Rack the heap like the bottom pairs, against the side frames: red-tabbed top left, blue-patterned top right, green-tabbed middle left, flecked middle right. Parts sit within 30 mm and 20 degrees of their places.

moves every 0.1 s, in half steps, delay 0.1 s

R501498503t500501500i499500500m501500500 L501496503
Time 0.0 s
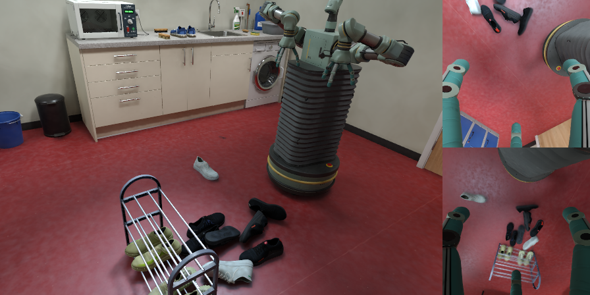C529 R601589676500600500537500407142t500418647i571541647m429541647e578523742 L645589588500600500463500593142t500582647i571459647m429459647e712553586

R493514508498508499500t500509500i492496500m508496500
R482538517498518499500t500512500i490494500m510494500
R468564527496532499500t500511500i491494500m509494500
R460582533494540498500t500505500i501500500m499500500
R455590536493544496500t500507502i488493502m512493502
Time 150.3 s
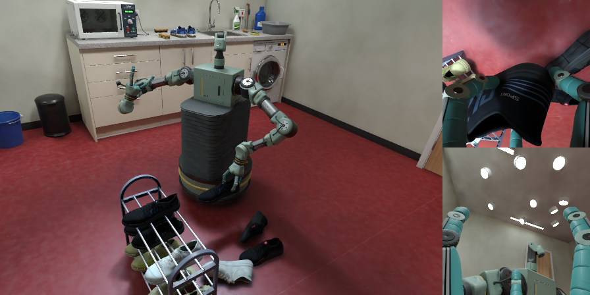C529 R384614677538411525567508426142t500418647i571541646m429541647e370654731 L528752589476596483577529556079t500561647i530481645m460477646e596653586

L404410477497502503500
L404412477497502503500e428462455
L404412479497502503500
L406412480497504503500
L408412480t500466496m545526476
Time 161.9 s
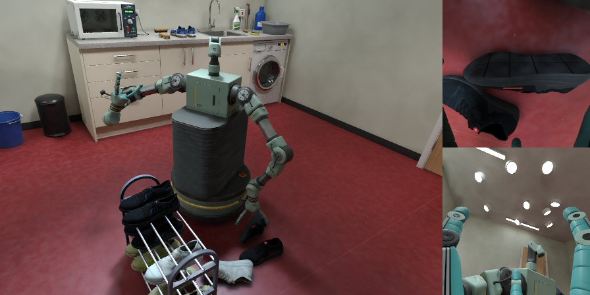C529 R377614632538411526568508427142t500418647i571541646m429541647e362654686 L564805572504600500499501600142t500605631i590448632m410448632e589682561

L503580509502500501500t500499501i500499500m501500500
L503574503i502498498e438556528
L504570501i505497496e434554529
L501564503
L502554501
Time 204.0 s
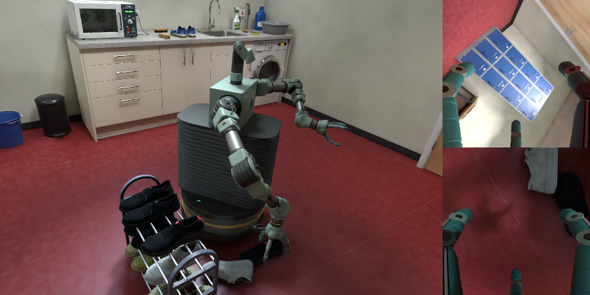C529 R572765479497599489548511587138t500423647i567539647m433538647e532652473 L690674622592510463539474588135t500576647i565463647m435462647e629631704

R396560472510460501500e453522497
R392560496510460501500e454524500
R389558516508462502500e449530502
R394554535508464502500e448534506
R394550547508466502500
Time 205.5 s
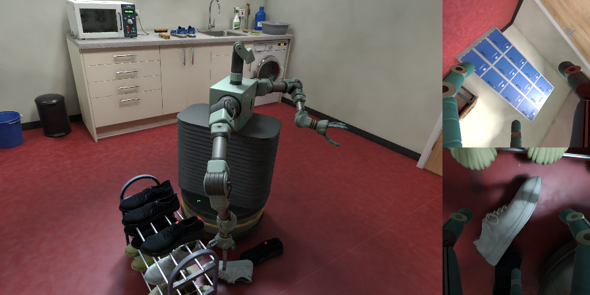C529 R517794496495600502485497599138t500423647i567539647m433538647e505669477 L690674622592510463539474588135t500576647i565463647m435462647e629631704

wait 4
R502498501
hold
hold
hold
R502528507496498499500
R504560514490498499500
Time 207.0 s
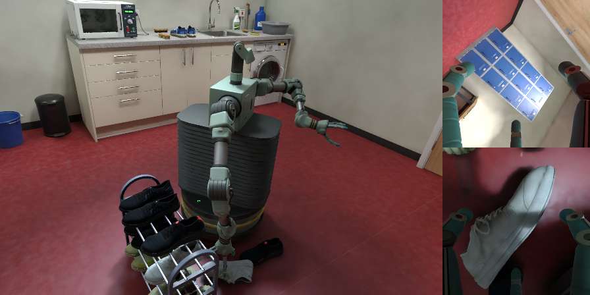C529 R518812498495600495485504599138t500423647i567539647m433538647e508684488 L690674622592510463539474588135t500576647i565463647m435462647e629631704

R498568499e528560564
R497562497499500502500e529558566
R497552497e531550565
R501534496498500499500e525534546
Re515518526
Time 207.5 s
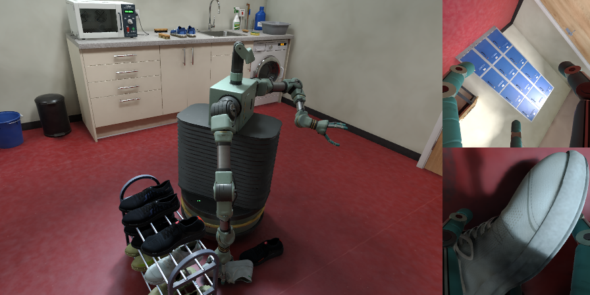C529 R518826498495600495485504599138t500423647i567539647m433538647e514697501 L690674622592510463539474588135t500576647i565463647m435462647e629631704

hold
hold
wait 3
Rt500509500i493496500m507497500
Rt500513500i490494500m510495500
Ri490494500m509495500
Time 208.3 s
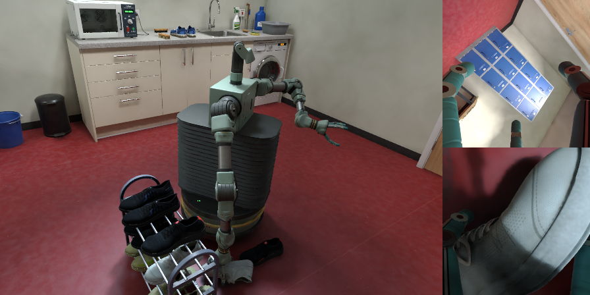C529 R518828498495600494485505599129t500428647i563536647m437536647e516699504 L690674622592510463539474588135t500576647i565463647m435462647e629631704

Rt500506499i491494499m509495499
Rt500502500i490494500m509495500
Rt500491500i496498500m509494500
Ri502501500m510493500
Rm510493500
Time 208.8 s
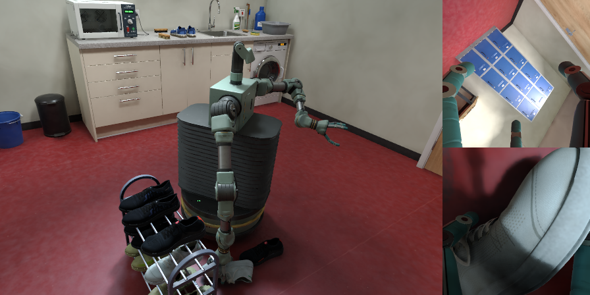C529 R518828498495600494485505599111t500429647i552530647m449531647e516699504 L690674622592510463539474588135t500576647i565463647m435462647e629631704

Rm510493500
Rm510493500
Rm510493500
Rm510493500
Rm509493500
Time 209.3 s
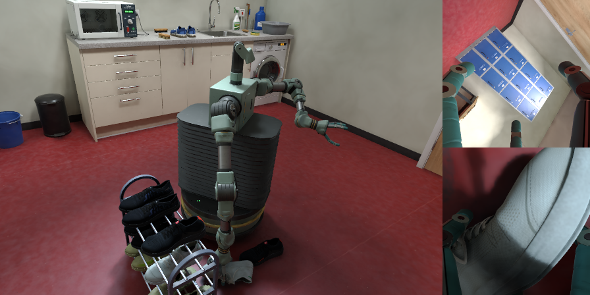C529 R518828498495600494485505599110t500423646i555532646m458526647e516699504 L690674622592510463539474588135t500576647i565463647m435462647e629631704

Rm509493500
Rm510492499
hold
Rm510492499
Rm510491499
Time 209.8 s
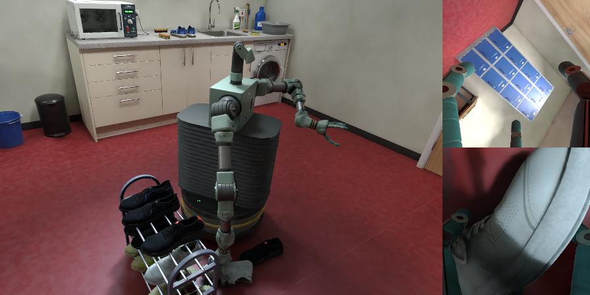C529 R518828498496600494485505599108t500422645i555532646m463524647e516699504 L690674622592510463539474588135t500576647i565463647m435462647e629631704

Rm510491499
Rm510491499
R497498501m511490499
Rm511490499
Rm512489498
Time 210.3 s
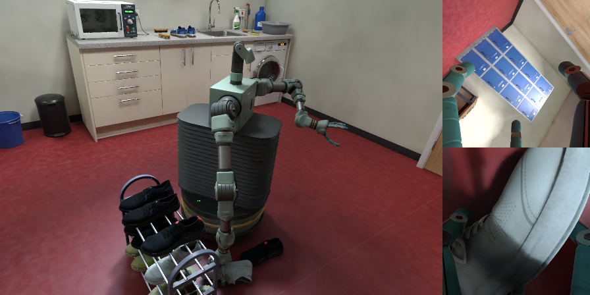C529 R518827498496600494485505599105t500421645i555532646m468523648e516699504 L690674622592510463539474588135t500576647i565463647m435462647e629631704

Rm513488498
Rm513488498
Rm513488498
Rm515487497
Rm515486497
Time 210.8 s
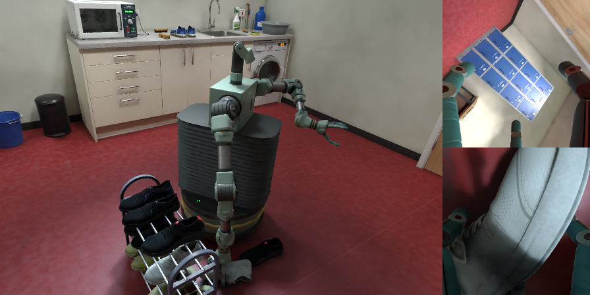C529 R518827498496600494485505599102t500419644i555532646m474521649e516699504 L690674622592510463539474588135t500576647i565463647m435462647e629631704

Rm515485497
Rt500525503i487493501m514485492
Rt500535503i474485499m524479484
Rt500543502i466480495m531474476
Rt500536500
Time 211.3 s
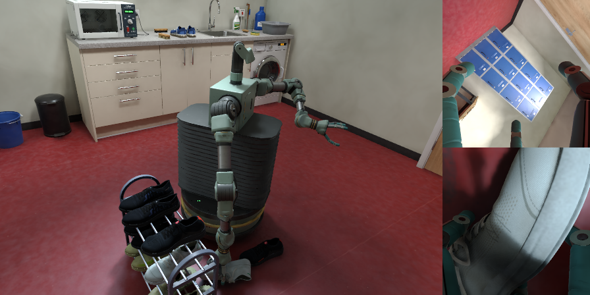C529 R518827497496600494485505599078t500429645i538522647m485522647e516698504 L690674622592510463539474588135t500576647i565463647m435462647e629631704

Rt500532500i487492497m522472481
Ri494492498m517472484
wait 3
Ri493492498m515472485
hold
R501494509e512496496 L496500499499498504500
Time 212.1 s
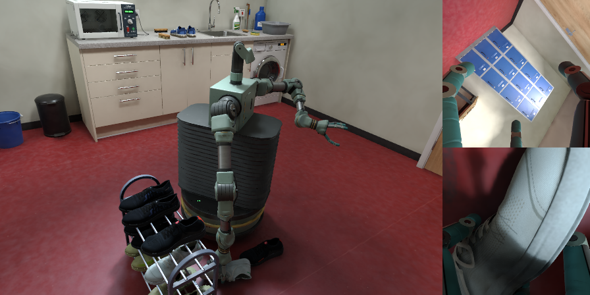C529 R518827497495600494485505599064t500436645i528518645m492521644e516698503 L690674622592510463539474588135t500576647i565463647m435462647e629631704

R513478511e509480473 L490510492497496516500
R529454514e506460449 L483520488495494528500
R549426512i493490497m514471485 L476528484496492539500
R559408513 L474530483495490542500
R563398512 L473534481494490544500
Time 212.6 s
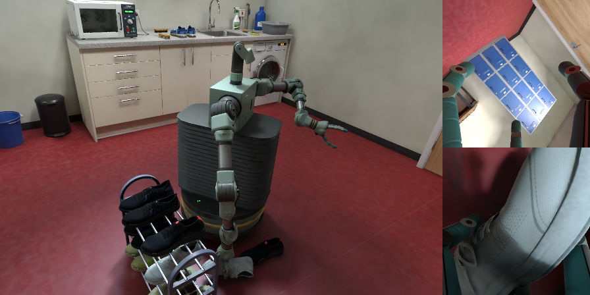C529 R523820499495600494485505599063t500437645i528518646m494521644e516693497 L687678621591524466539482590135t500576647i565463647m435462647e630631703

R563396514502500501500e525426437 L473536481493488546500
R559396513503502503500e531426443 L473536481493488546500
R550398508506508508500m511471486e538424449 L473534481493490546500
R536400499511514518500e538424454 L474534483493490546500
R520406490515522526500e528430461 L476534484493490546500
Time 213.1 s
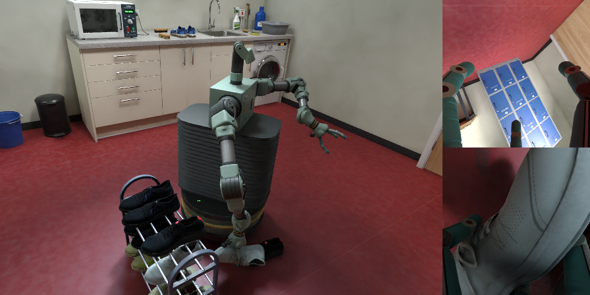C529 R535798501492600496487503599062t500437645i528518646m494521644e521677483 L682687617580552471534499594135t500576647i565463647m435462647e632628698

R507420485520526530500e519440468 L475534481495488547500
R500432487521530532500e514454477 L477534482495488547500
R503436490522530530500e516464484 L475536481493490546500
R508434496522532530500 L476536484493490546500
R515432501520532530500 L474538483493490546500
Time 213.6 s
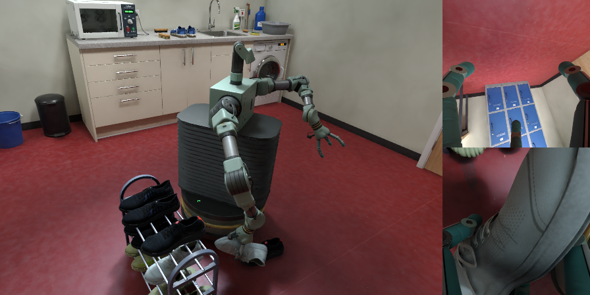C529 R536783499471595513508489599062t500437645i528518646m494520644e525665476 L676696613561575474524514596135t500576647i565463647m435462647e635623693

R517432506520532530500t500525500i493490496m510471487 L476536484493488546500
R523432512520532530500 L476538484493488548500
R529432516520534530500 L476536484493490546500
R537430521520534528500 L476538484493490546500
R541430524518534527500 L476538484493490546500
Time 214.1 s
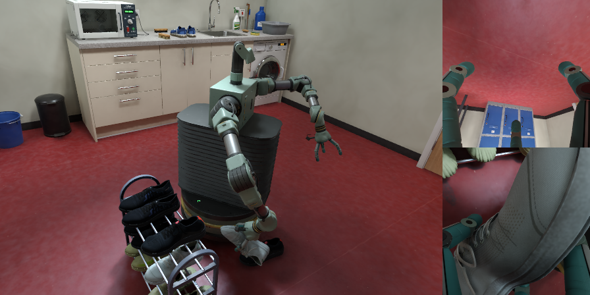C529 R541768502457583535535479591062t500437645i528518645m493520644e529659475 L670705609534590474510524596135t500576647i565463647m435462647e637622687

R544430525518534527500 L477538482493488546500
R546432528518536527500 L477538482493488546500
R547436530518536527500 L476538484493490546500
R550438533519536525500i495490497m510471487 L476538484493490546500
R553440536519536525500 L476540484493490546500
